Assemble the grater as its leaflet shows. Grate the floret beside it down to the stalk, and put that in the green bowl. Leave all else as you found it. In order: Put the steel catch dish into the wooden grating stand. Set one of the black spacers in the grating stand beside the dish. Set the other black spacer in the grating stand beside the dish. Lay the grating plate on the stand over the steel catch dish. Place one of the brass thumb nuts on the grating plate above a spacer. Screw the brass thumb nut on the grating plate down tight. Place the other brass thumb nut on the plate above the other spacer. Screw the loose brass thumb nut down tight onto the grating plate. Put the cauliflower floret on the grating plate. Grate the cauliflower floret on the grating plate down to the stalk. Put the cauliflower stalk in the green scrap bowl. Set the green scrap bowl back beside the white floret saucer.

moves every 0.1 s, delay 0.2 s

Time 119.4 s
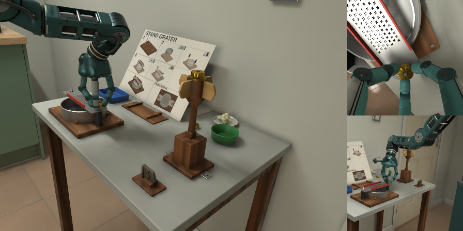C525 R448584432500600500595500469022t500482653i517510653m484509652e410511393

R501500499500550499500
R501500499500554499500
R500500499500555500500t500510496i487493494m512493494
R500500499500555500500t500511495i486492493m513493493
R500500499500555500500i485491492m514492492
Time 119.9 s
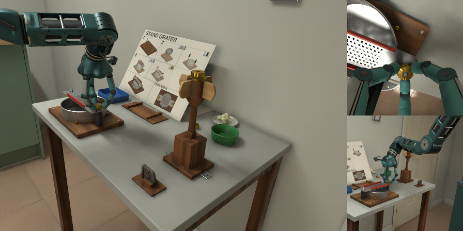C525 R448584432500600500553500415022t500482653i517510653m484509652e400520385

R500500499500555499500
R500499499500553499500m514492493
R500499499500542499500
R500499499500529499500
R500499499499515499500
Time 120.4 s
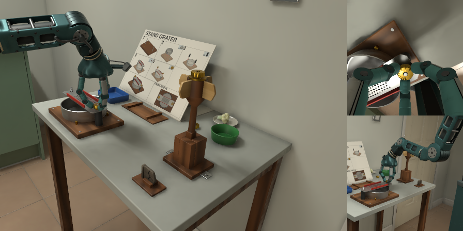C525 R448584433499600500461500408021t500482653i517510653m484509652e386526380

hold
Rt500510496i487493494m512493494
Rt500508496i489494495m510495495
R500499499500500500500t500506497i491495496m508496496
Rt500502499i497498499m503498499
Rt500499500i501500500m499500500
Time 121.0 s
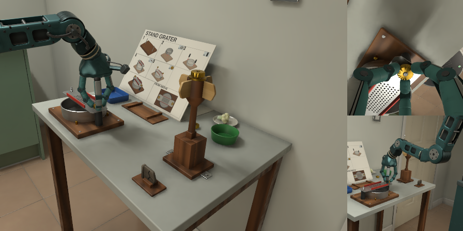C525 R448584433500600500438500422022t500481653i517510653m483510653e384527380

Rt500499500
R500500499t500499500i501501500m499501500
Rt500498500i502501500m498501500
Rt500494499i505503499m495503499
Ri504502499
Rt500497500m497502500
hold
R500500500500498500500
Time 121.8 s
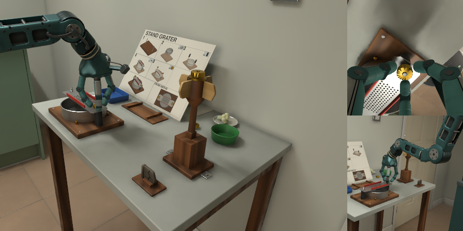C525 R448584432500600500438500422034t500475652i522513652m478512652e384527379

R500500500500487500500
R500500500500474500500
R500500500500460500500
R500500500500451500500
R501499500500446500500
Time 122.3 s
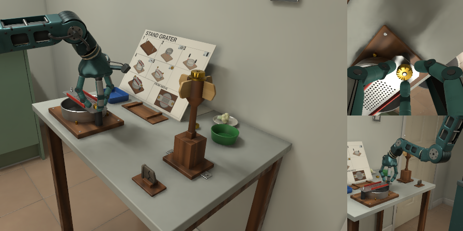C525 R448584432500600500452500412036t500474653i523513652m477513653e385526379

R501500500500445500500
R501500500500444501500
R501500500500445501500
R501499501500445500500
R500499501500447500500
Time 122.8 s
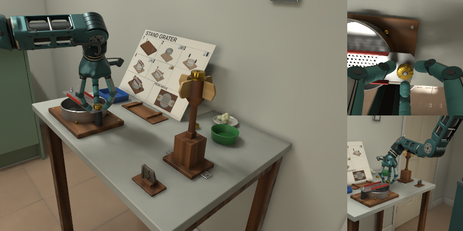C525 R448585432500600500541499409036t500474653i523513652m477513653e397521384

R500499500500458501500
R500499500500471501500
R500500500500486500500
R500500500500495500500t500503500i498499500m503498500
Rt500506500i496498500m505497500
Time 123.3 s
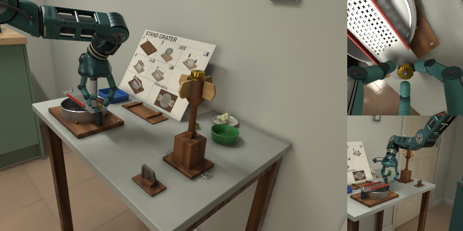C525 R448584432500600500594500466036t500474653i523513652m477513653e410512393

hold
Rt500506500i496498500m505497500
Rt500506500i496498500m505497500
Rt500500499i496498500m505497499
R500500500t500506498i495497498m506496497
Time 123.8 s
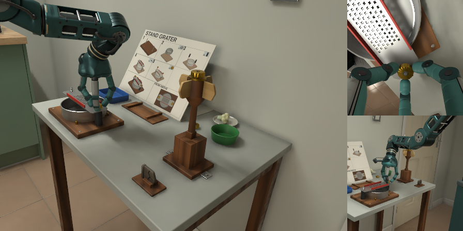C525 R448584432500600500595500470026t500480653i519511652m482510653e410511393

Rt500515493i484491491m517490490
Rt500523488i474485483m526485482
Rt500524486i472484480m528484479
R501499500500502500500m528484480
R501499500500513500500t500522487i473484481
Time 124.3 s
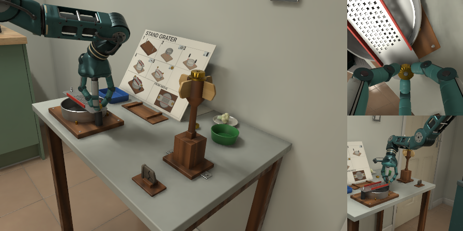C525 R448584432500600500595500470020t500483652i517510652m485509652e410511393

R501499500500526499500
R501499500500540499500
R501499499500550500500
R501499499500554500500
R501499499500555500500
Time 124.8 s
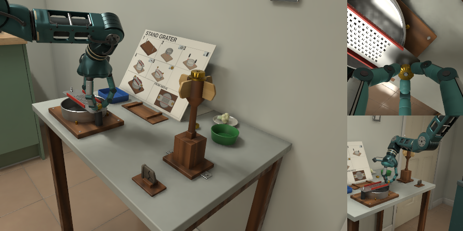C525 R448585432500600500568500427020t500483652i517510652m485509652e403518387

R501499499500556499500
R501499498500556499500
R500499498500556499500
R500499498500554499500
R500499498500543499500
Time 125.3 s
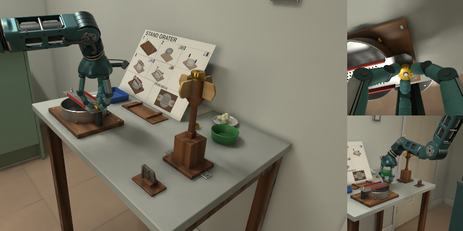C525 R448585433499600499479499402020t500483652i517510652m485509652e389525381

R500499498500530499500
R500499498500516499500
Rm526486482
hold
hold
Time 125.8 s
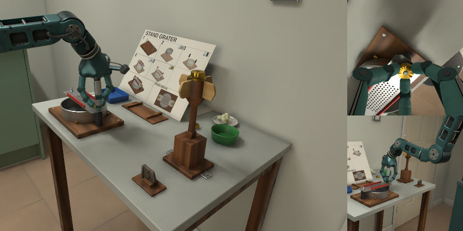C525 R447584433500600500439500421019t500482652i517510652m486508651e384526380

Rt500512494i485491492m513493492
Rt500499500i499500500m501500500
Ri501500500m499500500
Rt500499500i501501500m499501500
Rt500499499i502501499m499500499
Rt500498499i502501500m499501499
Rt500495499i504502500m495503499
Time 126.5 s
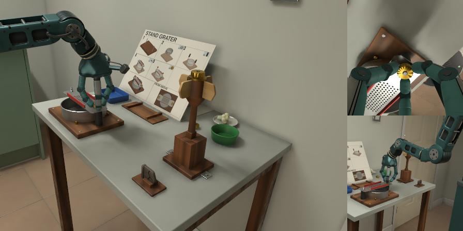C525 R448584432500600500438500421025t500479653i519511652m483510652e384527379

Rt500496500m494503500
hold
Rm498501501
R500500500500493500500
R500500500500480500500
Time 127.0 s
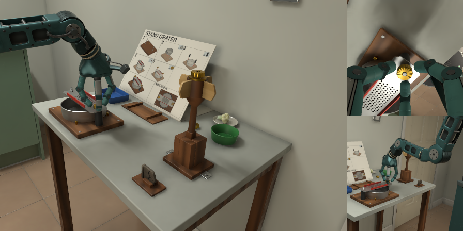C525 R448584432500600500438500422035t500474652i522513652m478513652e384527379

R500500500500464501500
R500500500500451501500
R501500500500444500500
R501500500501441500500
R501500500501441500500
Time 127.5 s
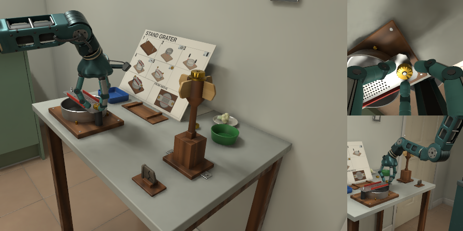C525 R448584432500600499478499402036t500474652i523513652m477513652e388525380

R501500500500441500500
R500500500500441500500
R500499501500441501500
R500499501500448501500
R500499501500462500500
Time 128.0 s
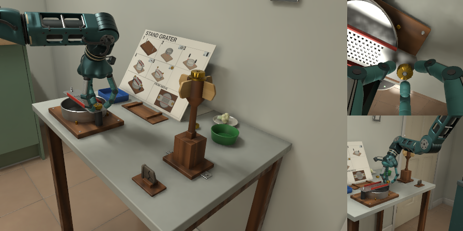C525 R448585432501600500579500439036t500474652i523513652m477513652e407515390

R500500500500477500500
hold
Rt500504501i497498501m504497500
R500500499499500500500
Rt500505500i496498500m505497500
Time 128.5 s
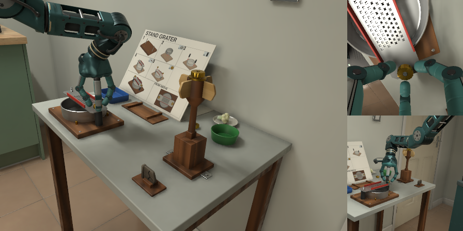C525 R448584432500600500599500484036t500474652i523513652m477513652e412509395

R500500500500500500500t500506500i495497500m505497500
Rt500506500i495497500m505497500
Rt500501500i499500500m505497500
Rt500506497i493496496m507496496
Rt500515492i482489489m517490489
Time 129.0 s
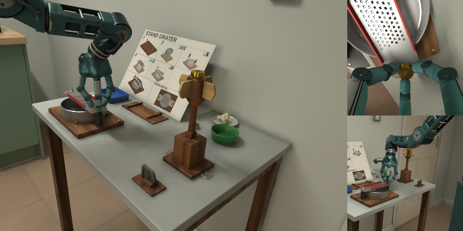C525 R448584432500600500599500484023t500481654i518511654m483510653e412509395

Rt500521489i474485483m525486483
Rt500517492i478487488m519489488
R500499501500508500500t500516492i479488488
R500499501500521500500
R500499500500536499500
